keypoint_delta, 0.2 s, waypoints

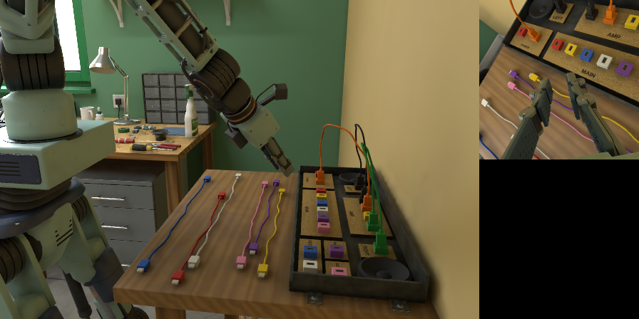R 88 260 822, 46 73 49, 54 20 -81, 24. Base. Camera 384, 0 29 96, 100 1 0

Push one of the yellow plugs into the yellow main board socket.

R510496505496487515470513513 B500500500
